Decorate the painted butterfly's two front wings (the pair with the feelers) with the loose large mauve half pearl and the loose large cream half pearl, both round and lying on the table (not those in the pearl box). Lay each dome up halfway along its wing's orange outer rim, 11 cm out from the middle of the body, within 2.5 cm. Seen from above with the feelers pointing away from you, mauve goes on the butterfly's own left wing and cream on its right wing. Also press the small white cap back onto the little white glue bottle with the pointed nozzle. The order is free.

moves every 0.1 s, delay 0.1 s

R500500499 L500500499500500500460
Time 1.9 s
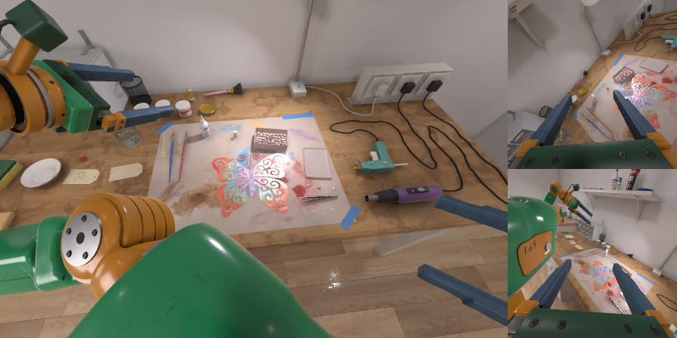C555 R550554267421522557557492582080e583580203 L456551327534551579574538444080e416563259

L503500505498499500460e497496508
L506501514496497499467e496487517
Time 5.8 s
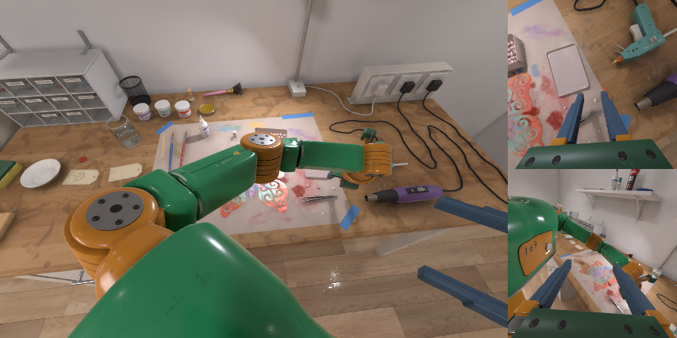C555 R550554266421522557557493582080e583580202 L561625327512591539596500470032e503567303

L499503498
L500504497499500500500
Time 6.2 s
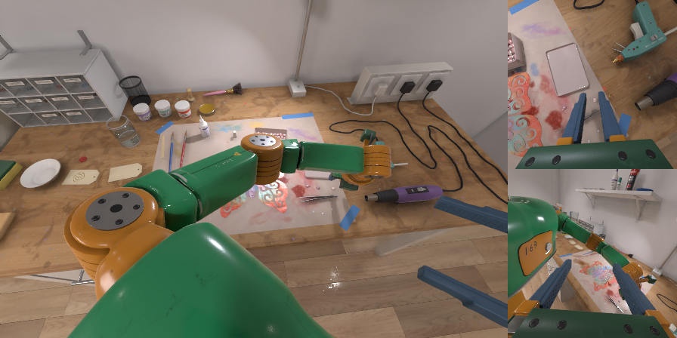C555 R550554266421522557557493582080e583580202 L562626326512592539596500471022e503567302

L499506498
L499505499
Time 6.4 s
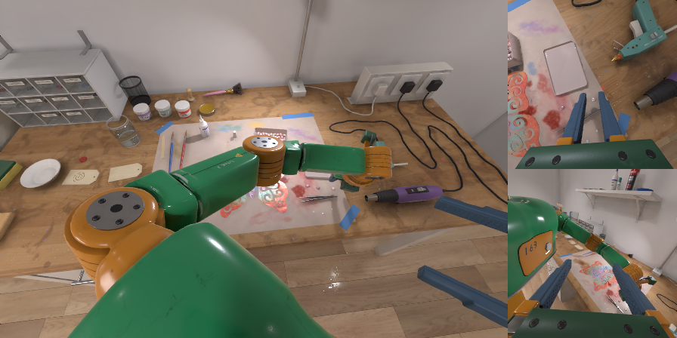C555 R550554266421522557557493582080e583580202 L562627325511592538596500471022e504568301

L499505500
L499505500
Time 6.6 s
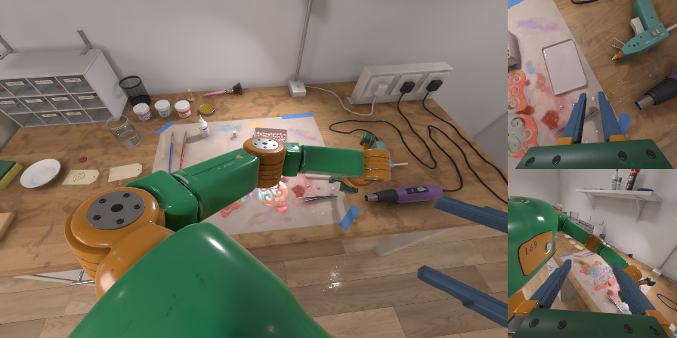C555 R550554266421522557557493582080e583580202 L562629325511592538596500471022e504568301

L498505499
L498505499
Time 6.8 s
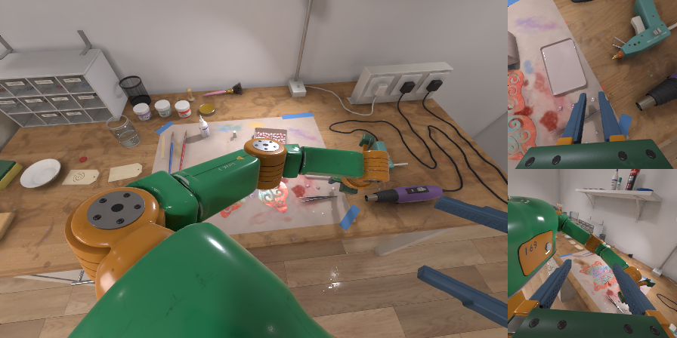C555 R550554266421522557557493582080e583580202 L562630325512592538596500471022e504569300

L498506500
L499505500
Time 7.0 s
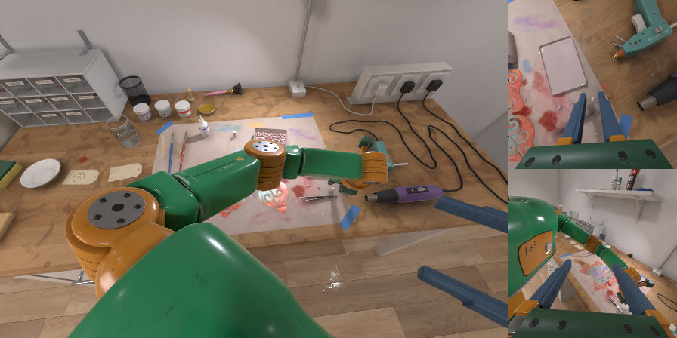C555 R550554266421522557557493582080e583580202 L562631325512592538596500471022e504569300

L499504500
L498503500
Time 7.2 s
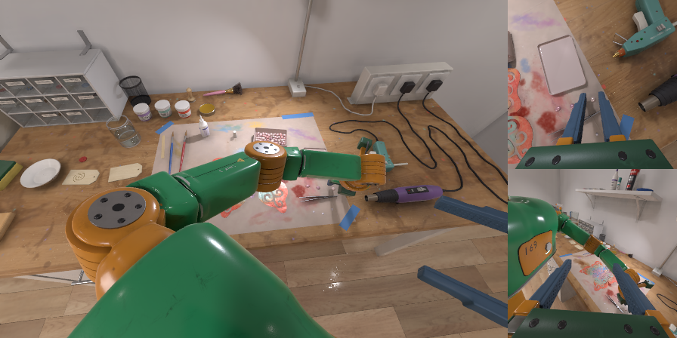C555 R550554266421522557557493582080e583580202 L562632325512592538596500471022e504570299

L498503500
L499503500
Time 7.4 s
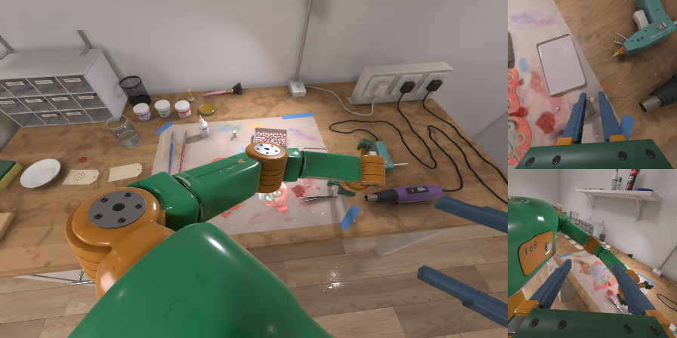C555 R550554266421522557557493582080e583580202 L562633325511592538596500471022e504570299

L499503499
L498503499
